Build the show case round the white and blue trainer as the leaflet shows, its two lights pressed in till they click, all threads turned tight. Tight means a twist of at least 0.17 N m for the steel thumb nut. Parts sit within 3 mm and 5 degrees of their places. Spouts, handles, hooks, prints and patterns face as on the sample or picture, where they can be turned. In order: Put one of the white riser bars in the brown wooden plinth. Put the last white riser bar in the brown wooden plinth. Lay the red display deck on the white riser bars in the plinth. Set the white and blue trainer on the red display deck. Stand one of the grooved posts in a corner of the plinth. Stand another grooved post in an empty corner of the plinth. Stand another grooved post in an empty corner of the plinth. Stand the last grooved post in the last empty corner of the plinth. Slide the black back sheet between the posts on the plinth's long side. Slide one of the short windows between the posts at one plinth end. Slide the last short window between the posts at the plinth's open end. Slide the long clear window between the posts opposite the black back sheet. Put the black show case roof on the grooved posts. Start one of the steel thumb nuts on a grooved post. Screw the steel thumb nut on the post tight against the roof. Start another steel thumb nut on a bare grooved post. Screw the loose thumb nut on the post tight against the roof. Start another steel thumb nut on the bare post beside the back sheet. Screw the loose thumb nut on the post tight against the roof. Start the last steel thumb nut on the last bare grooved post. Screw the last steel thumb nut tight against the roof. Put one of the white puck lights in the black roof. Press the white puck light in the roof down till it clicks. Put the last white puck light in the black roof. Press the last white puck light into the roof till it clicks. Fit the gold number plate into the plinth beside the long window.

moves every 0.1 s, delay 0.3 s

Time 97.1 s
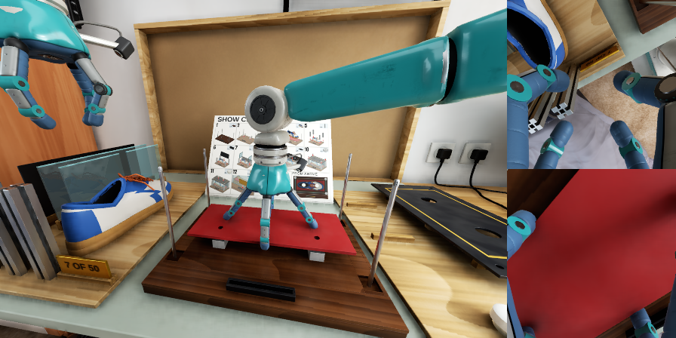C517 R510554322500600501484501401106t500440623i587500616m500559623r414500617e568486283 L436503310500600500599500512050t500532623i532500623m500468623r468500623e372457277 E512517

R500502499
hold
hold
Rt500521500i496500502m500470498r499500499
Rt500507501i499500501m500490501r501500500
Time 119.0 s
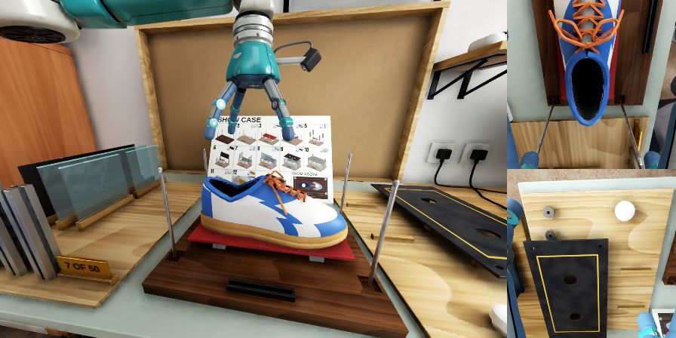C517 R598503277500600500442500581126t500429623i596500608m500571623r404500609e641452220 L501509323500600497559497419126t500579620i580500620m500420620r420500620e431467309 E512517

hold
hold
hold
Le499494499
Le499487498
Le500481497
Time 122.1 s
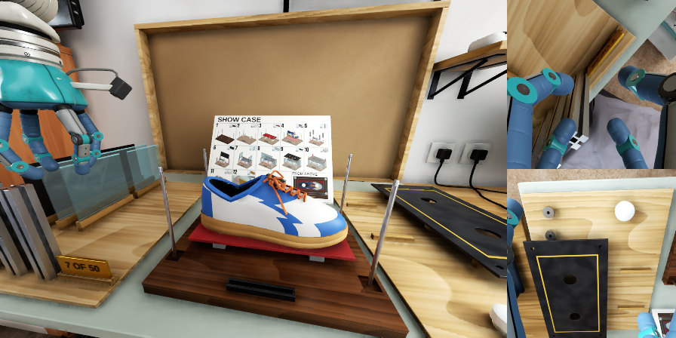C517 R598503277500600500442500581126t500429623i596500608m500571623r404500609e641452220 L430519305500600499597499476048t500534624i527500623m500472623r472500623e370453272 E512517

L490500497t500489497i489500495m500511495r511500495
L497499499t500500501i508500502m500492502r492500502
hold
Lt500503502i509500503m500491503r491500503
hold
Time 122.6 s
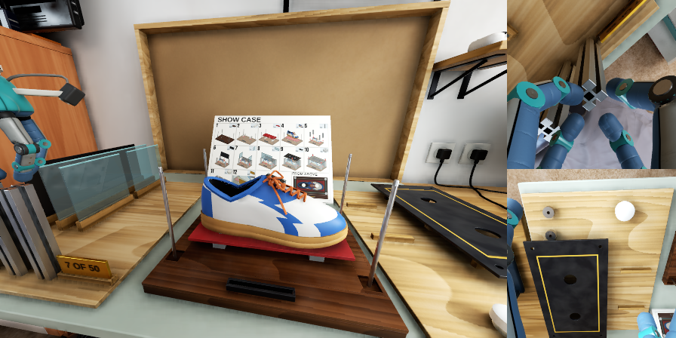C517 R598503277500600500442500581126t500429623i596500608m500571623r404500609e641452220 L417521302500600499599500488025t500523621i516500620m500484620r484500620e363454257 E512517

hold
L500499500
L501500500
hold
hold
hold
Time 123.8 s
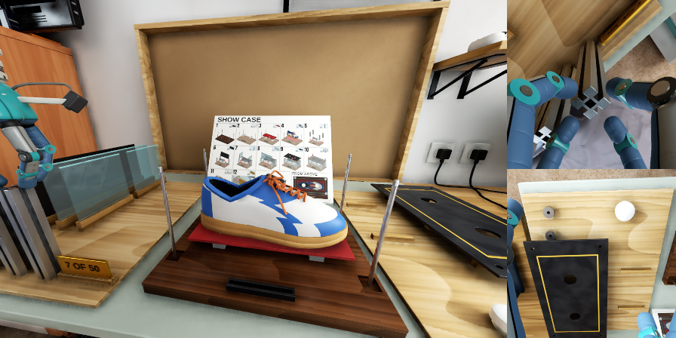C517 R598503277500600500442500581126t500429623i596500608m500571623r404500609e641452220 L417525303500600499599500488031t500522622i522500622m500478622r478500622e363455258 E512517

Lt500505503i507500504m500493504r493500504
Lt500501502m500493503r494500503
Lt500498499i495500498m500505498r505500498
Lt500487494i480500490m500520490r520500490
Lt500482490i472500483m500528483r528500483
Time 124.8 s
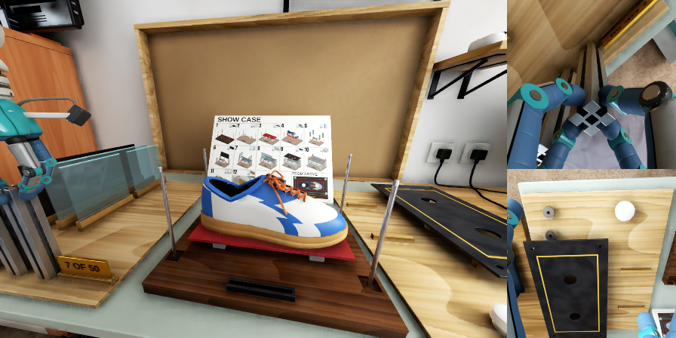C517 R598503277500600500442500581126t500429623i596500608m500571623r404500609e641452220 L417529303500600499599500488019t500517621i516500621m500484621r484500621e363456259 E512517

Lt500486492m500522486
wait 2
L500487499
L500474499
L501463499
L501456499
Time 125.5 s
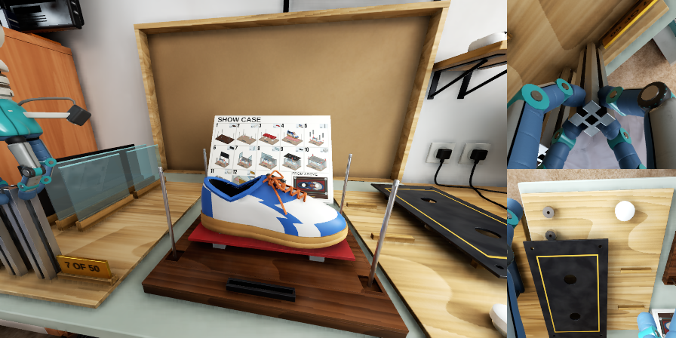C517 R598503277500600500442500581126t500429623i596500608m500571623r404500609e641452220 L417529303500600499599500488017t500515621i515500621m500485621r485500621e363456259 E512517

L500453499
L500453499
L500453499
L500454499
L500454499
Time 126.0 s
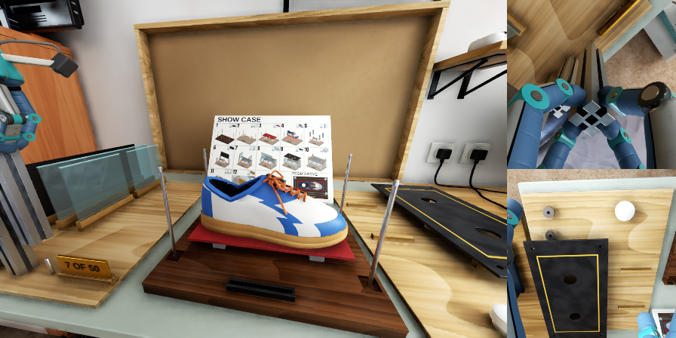C517 R598503277500600500442500581126t500429623i596500608m500571623r404500609e641452220 L417509303500600499599500488017t500515621i515500621m500485621r485500621e363453256 E512517

L502454500e506489506
L510457501
L520461502
L535472504
L548484506500501500500
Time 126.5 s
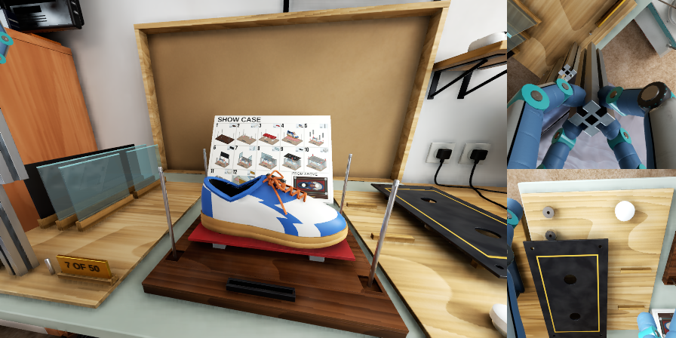C517 R598503277500600500442500581126t500429623i596500608m500571623r404500609e641452220 L417484303500600499599500488017t500515621i515500621m500485621r485500621e365448257 E512517

L554491507500502500500
L555494507e536484533
L554495507500501500500e539484530
L554497507
L547508506500501499500
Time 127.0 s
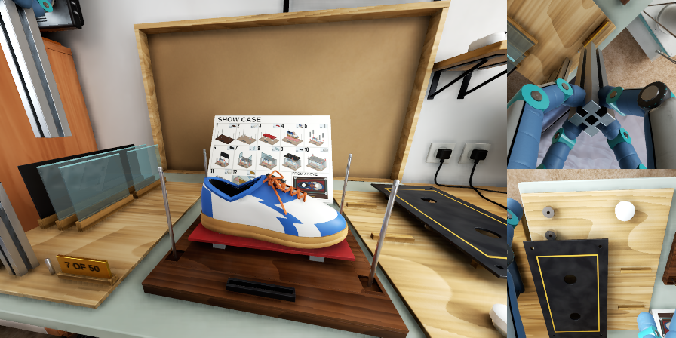C517 R598503277500600500442500581126t500429623i596500608m500571623r404500609e641452220 L434472305499600499599500487017t500515621i515500621m500485621r485500621e378440274 E512517

L535520504
L520524502
L507520500501501500500
L501511499
hold
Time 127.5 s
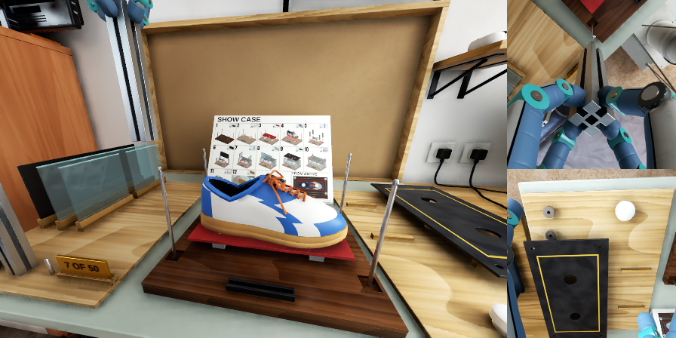C517 R598503277500600500442500581126t500429623i596500608m500571623r404500609e641452220 L464475310499600498599500485017t500515621i515500621m500485621r485500621e397436288 E512517

hold
hold
hold
hold
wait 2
L499501499500499500500
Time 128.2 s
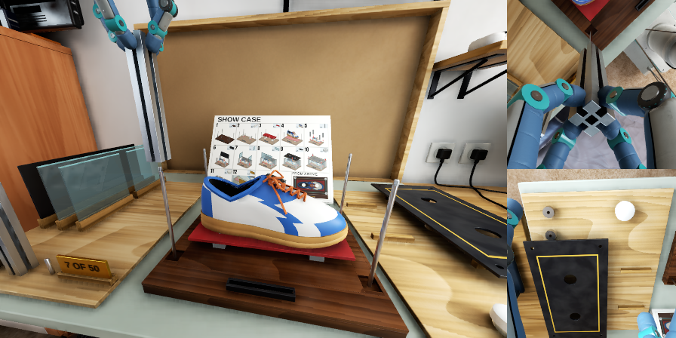C517 R598503277500600500442500581126t500429623i596500608m500571623r404500609e641452220 L466481310499600499599501484017t500515621i515500621m500485621r485500621e398438290 E512517

L499504499
L499505499
L499505499
L499506499
L500506499
L500506499
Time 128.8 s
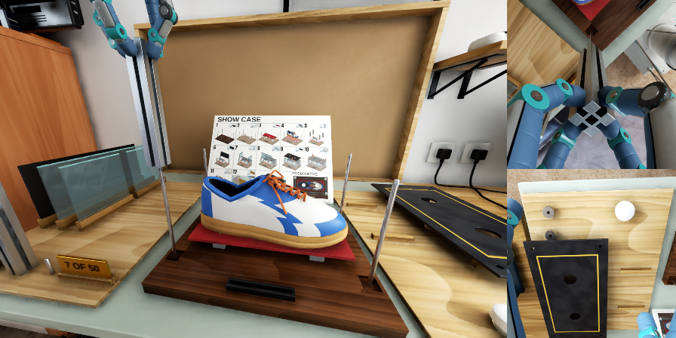C517 R598503277500600500442500581126t500429623i596500608m500571623r404500609e641452220 L465483310499600499599501485017t500515621i515500621m500485621r485500621e397438290 E512517

L500506499
hold
hold
hold
L500508500e499500500
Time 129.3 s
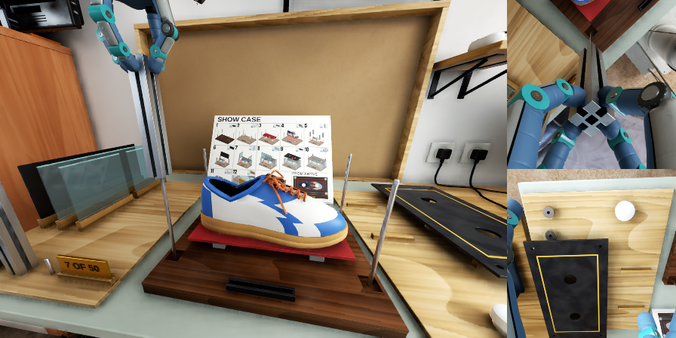C517 R598503277500600500442500581126t500429623i596500608m500571623r404500609e641452220 L465487310499600499599501485017t500515621i515500621m500485621r485500621e397440291 E512517

L500518500
L500527499
L500534499
L500537499
L500538499
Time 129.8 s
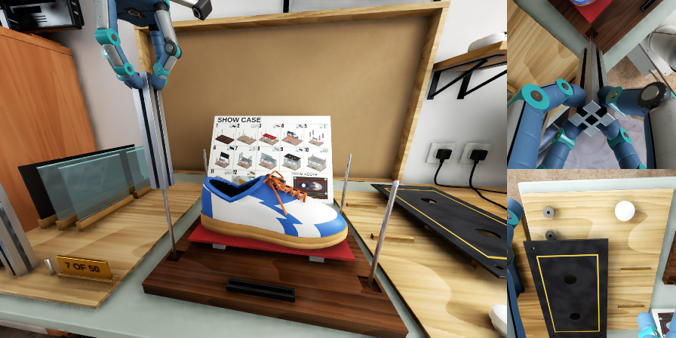C517 R598503277500600500442500581126t500429623i596500608m500571623r404500609e641452220 L465493310499600499599501485017t500515621i515500621m500485621r485500621e396441291 E512517

L500538500
L500536500e502514507
L500529499e502510505
L500522499
L500515499
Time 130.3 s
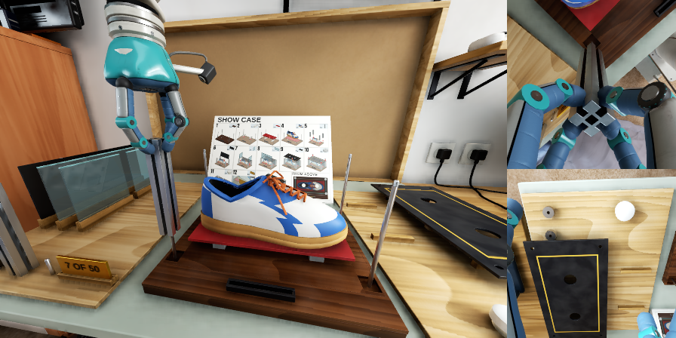C517 R598503277500600500442500581126t500429623i596500608m500571623r404500609e641452220 L465515310499600499599501485017t500515621i515500621m500485621r485500621e396450295 E512517

L500510499
L500508499
L500507500
L500503500
hold
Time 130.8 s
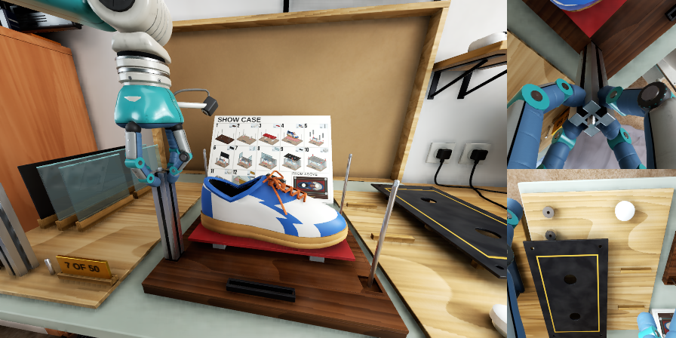C517 R598503277500600500442500581126t500429623i596500608m500571623r404500609e641452220 L465526310499600499599500485017t500515621i515500621m500485621r485500621e397455298 E512517

hold
L500500499t500493496i488500494m500512494r512500494
Lt500501500i499500500m500501500r501500500
Lt500501500i501500500m500499500r499500500
Lt500502500i502500500m500498500r498500500
Lt500503500i503500500m500497500r497500500
Lt500503500i503500500m500497500r497500500
hold
Lt500502500i503500500m500497500r497500500
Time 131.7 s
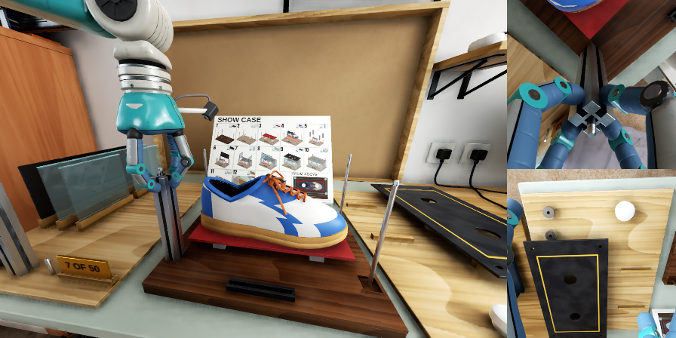C517 R598503277500600500442500581126t500429623i596500608m500571623r404500609e641452220 L465527310499600499599500485021t500517621i517500621m500483621r483500621e397456298 E512517

Lt500503501i504500501m500496501r496500501
Lt500504501i504500501m500496501r496500501
Lt500503501i504500501m500496501r496500501
Lt500502501m500497501
Li502500501r498500501
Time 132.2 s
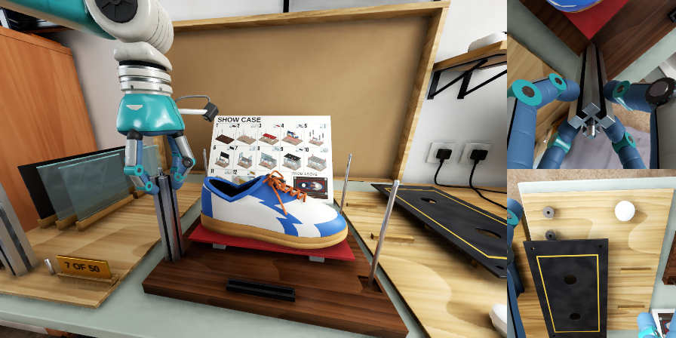C517 R598503277500600500442500581126t500429623i596500608m500571623r404500609e641452220 L465527310499600499599500485031t500522622i522500622m500478622r478500622e397456298 E512517

Lt500501501
hold
L500494500t500502500i501500500m500498500r499500500
L500485500
L499475499
L499466499
L494464498
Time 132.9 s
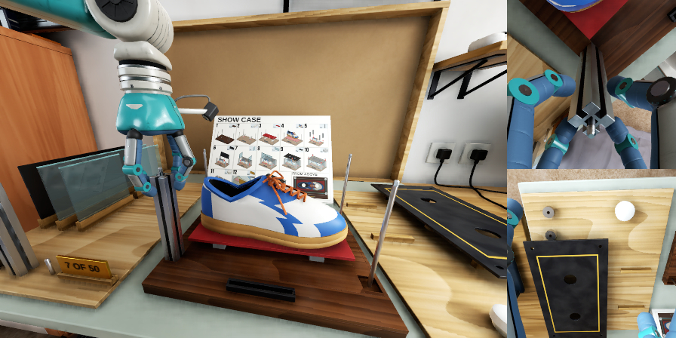C517 R598503277500600500442500581126t500429623i596500608m500571623r404500609e641452220 L465527310499600499599500485038t500526623i526500623m500474623r474500623e397456298 E512517

L484465497
L471477497500499500500t500498499i497500499m500502499r503500499
L458495496t500494498i490500497m500509497r510500497e466499473
L452507495t500498500i497500499m500503500r503500499e461504468
L450511495t500494499i491500497m500508498r509500497e463507466
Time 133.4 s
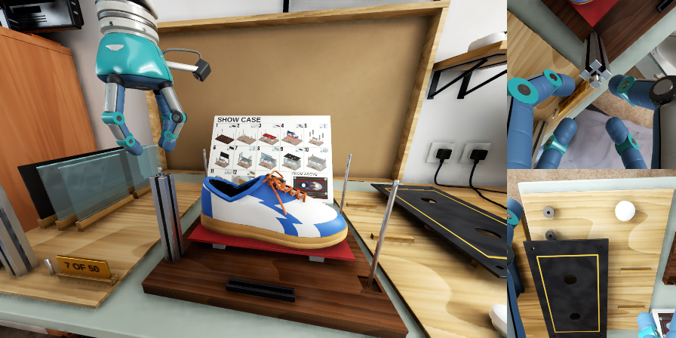C517 R598503277500600500442500581126t500429623i596500608m500571623r404500609e641452220 L463512310499600499599500485041t500527623i526500623m500473623r474500623e393449293 E512517

L450512496500499500500t500503502i505500502m500496502r495500502
L450512496t500503501
L451511495
L450511495
L452511495
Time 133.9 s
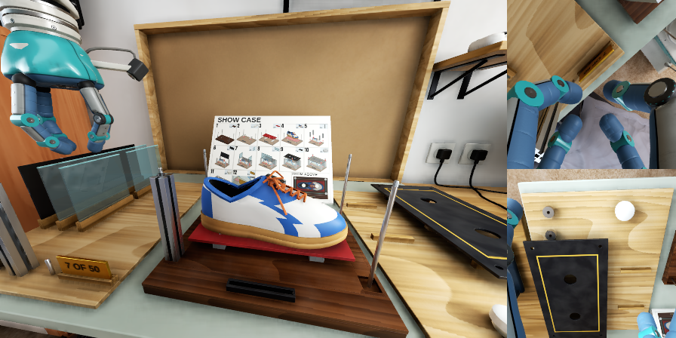C517 R598503277500600500442500581126t500429623i596500608m500571623r404500609e641452220 L440512308500600499599500486029t500522622i519500621m500480621r481500621e373451275 E512517

L455510496500499501500
L462508497
L472506497
L483503498
hold
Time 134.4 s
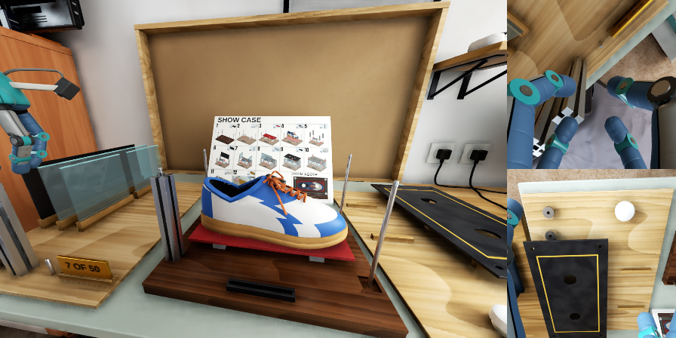C517 R598504277500600500442500581126t500429623i596500608m500571623r404500609e641452220 L411520305500600499599500487038t500525623i525500623m500474623r475500623e362454254 E512517

L499499500
hold
hold
hold
hold
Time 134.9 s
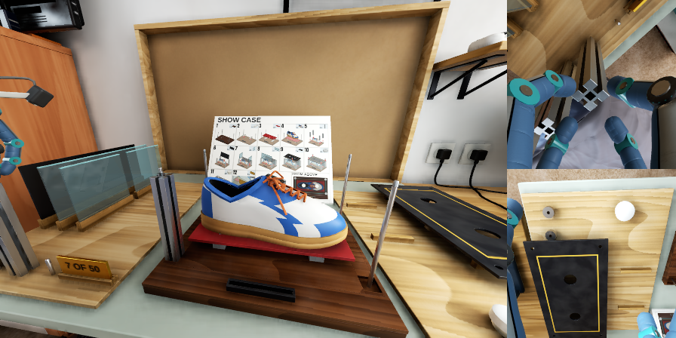C517 R598504277500600500442500581126t500429623i596500608m500571623r404500609e641452220 L402522304500600499599500487038t500525623i525500623m500474623r475500623e360454248 E512517

L501499500
hold
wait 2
L500507500t500498500i496500499m500503499r504500499
L499514500t500492497i487500495m500513495r513500495
L499516500t500497499i495500498m500505498r505500498
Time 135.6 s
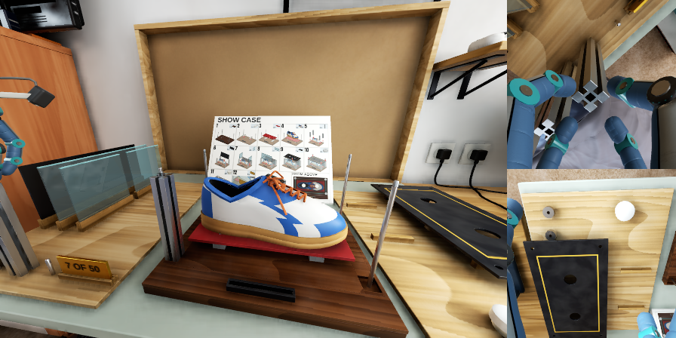C517 R598504277500600500442500581126t500429623i596500608m500571623r404500609e641452220 L403522304500600499599500487038t500525623i525500623m500474623r475500623e360454248 E512517

L500513500t500491497i487500495m500513495r513500495
L500507499t500500501i499500501m500500501r501500501
Lt500495498i492500497m500507497r508500497
Lt500506503i507500503m500492504r493500503
Lt500503502i506500502m500493503r494500502
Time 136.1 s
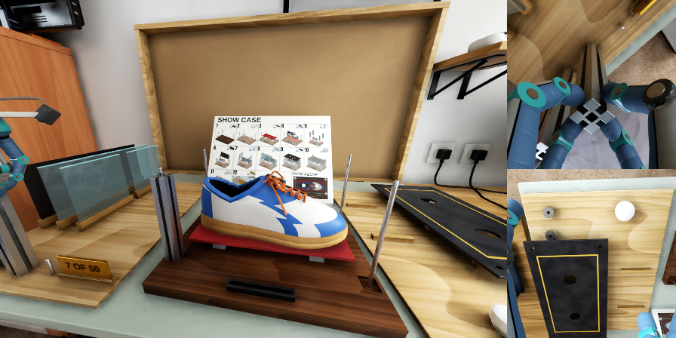C517 R598504277500600500442500581126t500429623i596500608m500571623r404500609e641452220 L402529305500600499599500487021t500518621i516500620m500484620r484500620e360455250 E512517

Lt500497499i494500498m500505499r506500498
Lt500486493i480500490m500520490r520500490
Lt500481490i473500484m500527484r527500484
Lt500501501i499500500m500500501r501500500
Lt500494498i489500495m500510496r511500495
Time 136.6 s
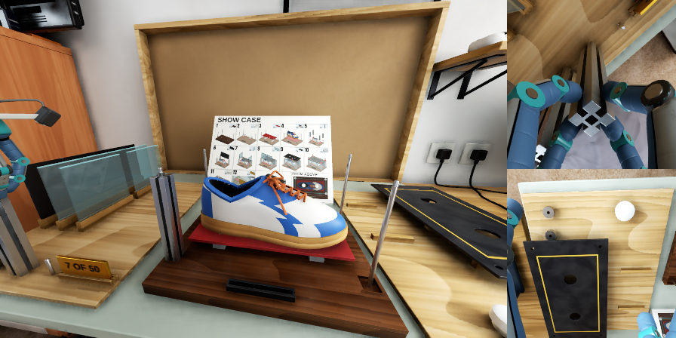C517 R598504277500600500442500581126t500429623i596500608m500571623r404500609e641452220 L402529304500600499599500487022t500518622i517500621m500483622r483500621e360455250 E512517

Lt500487493i479500488m500520488r521500488
Lt500484491i476500485m500523485r524500485
hold
Lt500486492
hold
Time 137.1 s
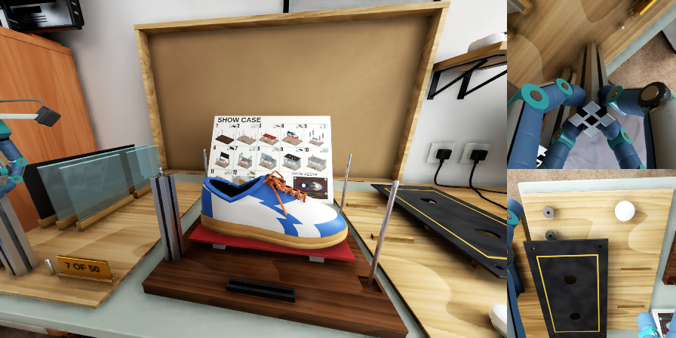C517 R598504277500600500442500581126t500429623i596500608m500571623r404500609e641452220 L402529304500600499599500487017t500516621i515500621m500485621r485500621e360455250 E512517

hold
L500488500
L500475499
L500464499
L500457499
L500454500
L500454499
L500455499
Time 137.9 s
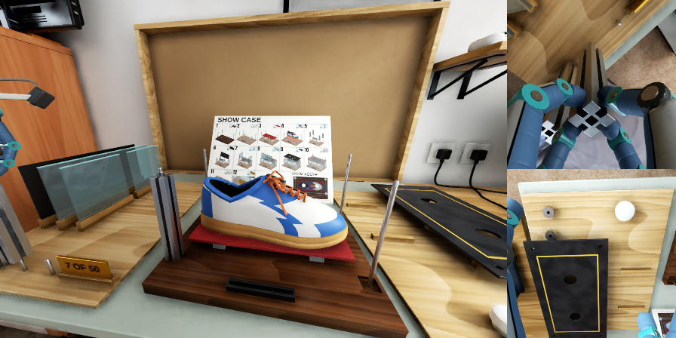C517 R598504277500600500442500581126t500429623i596500608m500571623r404500609e641452220 L402520304500600499599500488017t500515621i515500621m500485621r485500621e360454248 E512517

L500455499
L501455499
L501455500
L506456503
L513460507
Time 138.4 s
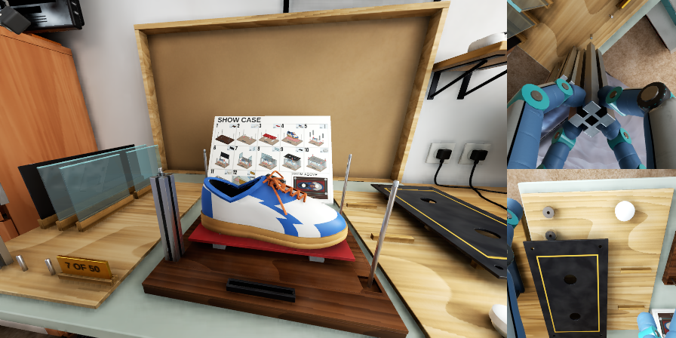C517 R598504277500600500442500581126t500429623i596500608m500571623r404500609e641452220 L402495304500600499599500487017t500515621i515500621m500485621r485500621e360452247 E512517

L527472515e516488532
L539483523
L544490527500501500500
L545495528
L546496528
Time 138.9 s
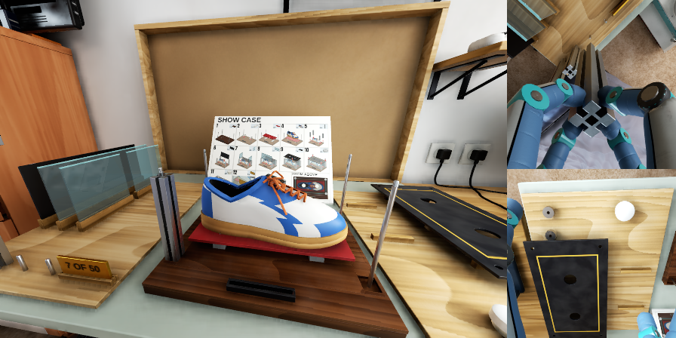C517 R598503277500600500442500581126t500429623i596500608m500571623r404500609e641452220 L409475308500600499599500487017t500515621i515500621m500485621r485500621e365448259 E512517

L546497527m500521487
L546496527501501500500e537492532
L546496527e540491529
L545496526500501500500e543494527
L545496527e546496525
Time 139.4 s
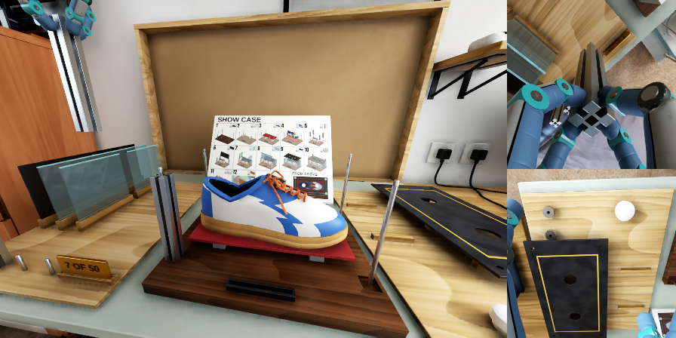C517 R598503277500600500442500581126t500429623i596500608m500571623r404500609e641452220 L434471324499600499599500487017t500515621i515500621m500485621r485500621e382443281 E512517

L545497527501501500500
L545499526
L538510522
L529521517
L515524509
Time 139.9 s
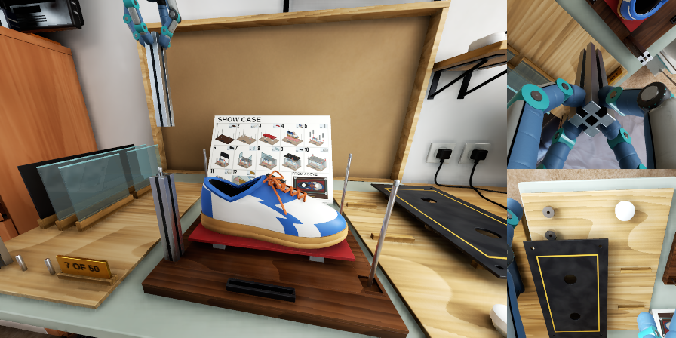C517 R598503277500600500442500581126t500429623i596500608m500571623r404500609e641452220 L459470340499600499599501485017t500515621i515500621m500485621r485500621e408439296 E512517

L505521503
L500511499
hold
hold
L500497499500501500500
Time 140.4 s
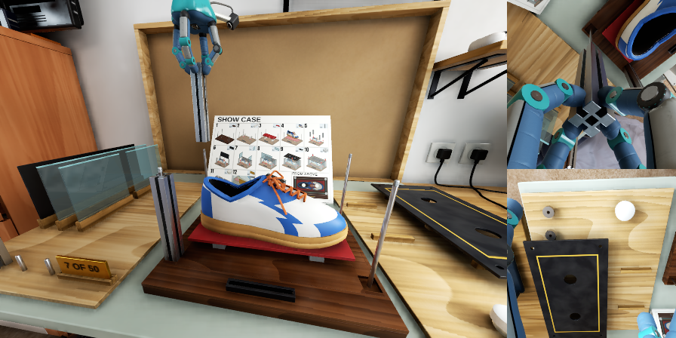C517 R598503277500600500442500581126t500429623i596500608m500571623r404500609e641452220 L472479348499600499599501484017t500515621i515500621m500485621r485500621e420444302 E512517

hold
L500498499
hold
hold
hold
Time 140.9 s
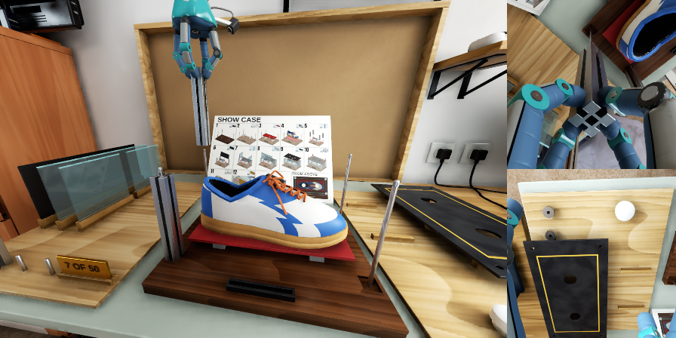C517 R598503277500600500442500581126t500429623i596500608m500571623r404500609e641452220 L472481348499600499599501484017t500515621i515500621m500485621r485500621e420444302 E512517

L499498498
hold
L499498499
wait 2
L500501499
L501503500500499500500
L501505500
L500505499
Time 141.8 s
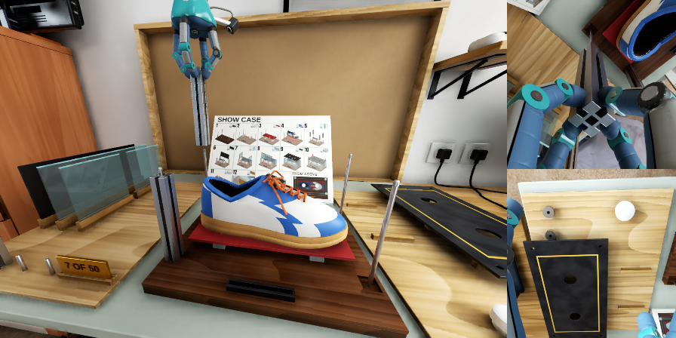C517 R598503277500600500442500581126t500429623i596500608m500571623r404500609e641452220 L472481348499600499599501484017t500515621i515500621m500485621r485500621e420444302 E512517

L499505499
L500506499
L500506499
L500505499
L500502499
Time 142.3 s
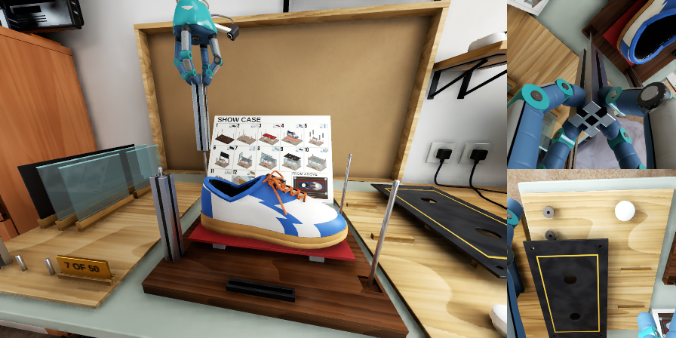C517 R598503277500600500442500581126t500429623i596500608m500571623r404500609e641452220 L472485348499600499599501484017t500515621i515500621m500485621r485500621e419446302 E512517

hold
hold
L500507499
L499518499
L498528499
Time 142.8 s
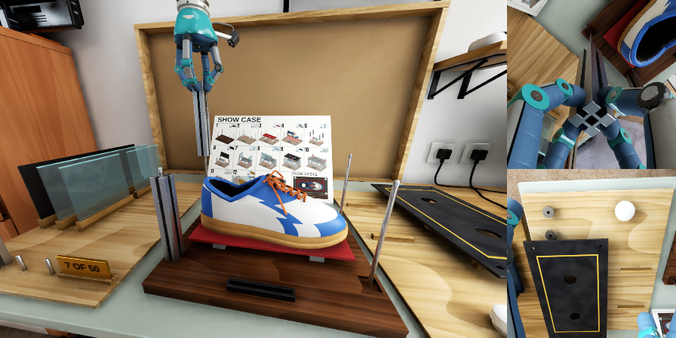C517 R598503277500600500442500581126t500429623i596500608m500571623r404500609e641452220 L472488348499600499599501485017t500515621i515500621m500485621r485500621e418447303 E512517

L499534500
L500537499
L499537499e495514503
L499538499
L499536500
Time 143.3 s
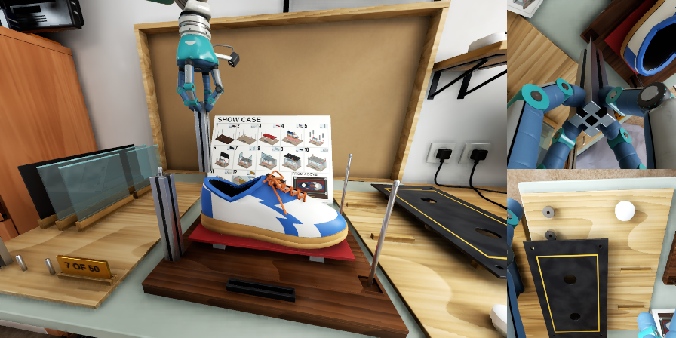C517 R598503277500600500442500581126t500429623i596500608m500571623r404500609e641452220 L472500348499600499599501484017t500515621i515500621m500485621r485500621e416453304 E512517

L499530499
L500521499
L500514499
L500511499
L500508500
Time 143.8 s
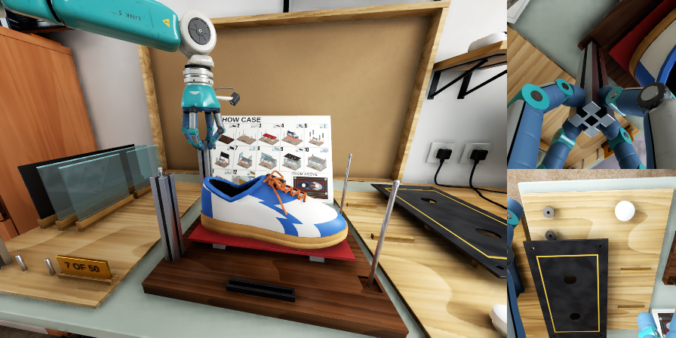C517 R598503277500600500442500581126t500429623i596500608m500571623r404500609e641452220 L471520348499600499599501485017t500515621i515500621m500485621r485500621e414461306 E512517

L500507500i477500484m500521488r523500485
hold
hold
hold
L500499499t500493497i487500494m500511495r513500494
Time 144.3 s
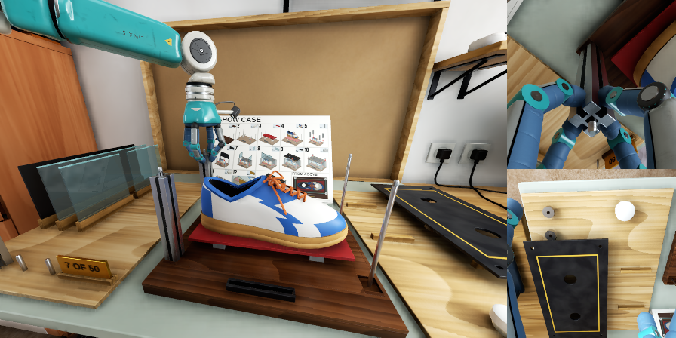C517 R598503277500600500442500581126t500429623i596500608m500571623r404500609e641452220 L472527348499600499599501485017t500515621i515500621m500485621r485500621e414465307 E512517

Lt500499500i499500500m500501500r501500500
Lt500501500i501500500m500499500r499500500
Lt500503500i502500500m500498500r498500500
Lt500504499i503500499m500497499r497500499
Lm500497500r497500500
Li502500500
Lt500502501i504500501m500496501r497500501
Lt500503502i504500502m500496501r496500501
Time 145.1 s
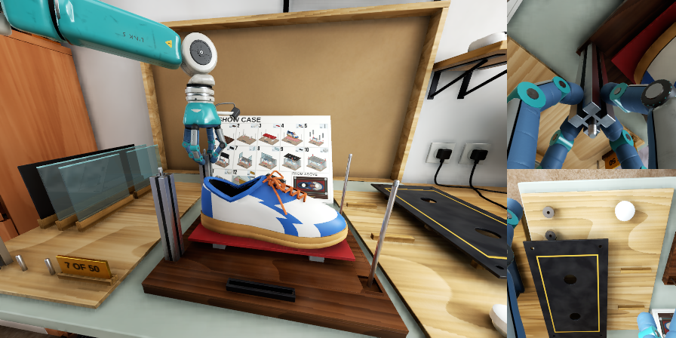C517 R598503277500600500442500581126t500429623i596500608m500571623r404500609e641452220 L472527348499600499599501485024t500520621i518500621m500482621r482500621e414465307 E512517

Lt500504502i504500502m500496501r496500501
Li503500501m500497501r496500501
Li503500501
Lt500501500
L499495500t500502500i503500500m500497500r498500500
L499489500i502500500
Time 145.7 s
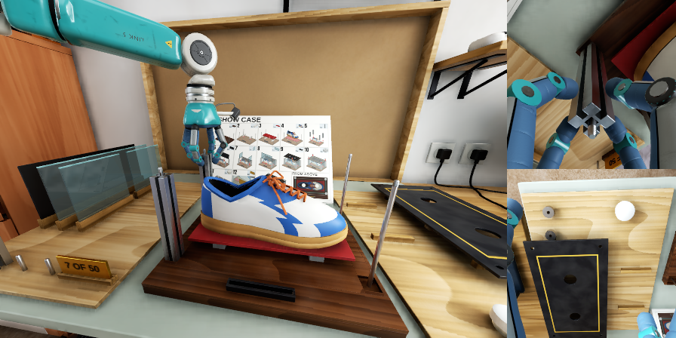C517 R598503277500600500442500581126t500429623i596500608m500571623r404500609e641452220 L472527348499600499599501485035t500524623i524500623m500476623r476500623e414465307 E512517

L500483499
L500478499
L500477499
L500480499
L499487499
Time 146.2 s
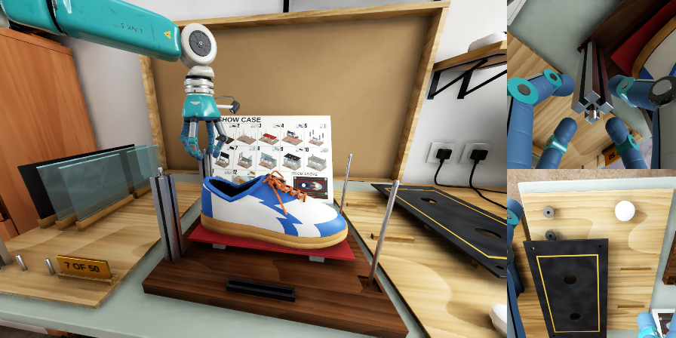C517 R598503277500600500442500581126t500429623i596500608m500571623r404500609e641452220 L472522348499600499599501484040t500526623i526500623m500473623r474500623e414463306 E512517

hold
hold
hold
R500496499 L500496499
R500489499e503504503 L500489499e499498500
R500481499e505504505 L500480499e499495501
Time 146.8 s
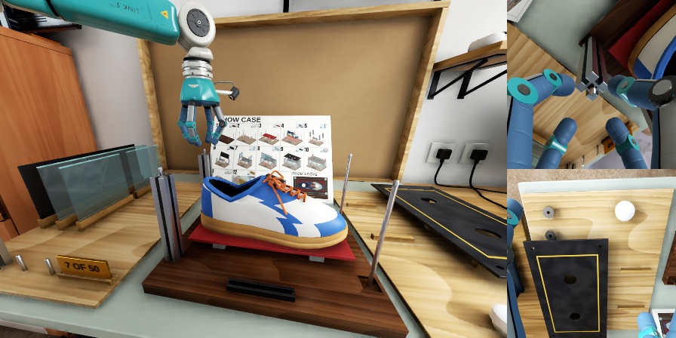C517 R598503277500600500442500581126t500429623i596500608m500571623r404500609e641452220 L471516348499600499599501484040t500526623i527500623m500473623r474500623e414459306 E512517

R500477499e504499505 L500476499e499491501
R499477499e503496505 L500477499e500490500
R500480499e502496504 L500481499e500490500
R500488499e502502504 L500489499e500495501
Re502507504 Le500502500
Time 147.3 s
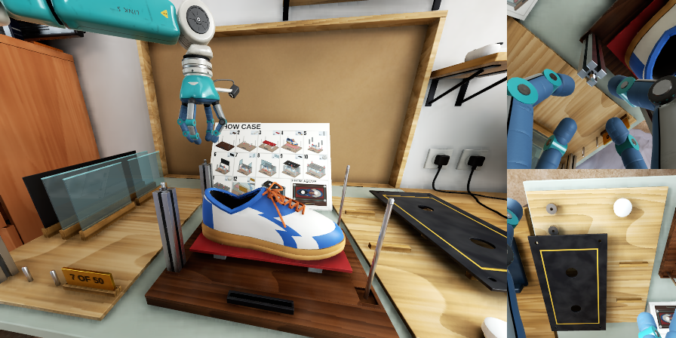C517 R598502278500600500441500581126t500429623i596500608m500571623r404500609e642459222 L471515348499600499599501485040t500526623i527500623m500473623r474500623e414464306 E512517

hold
hold
hold
hold
L490500494t500499500i497500500m500502500r502500500
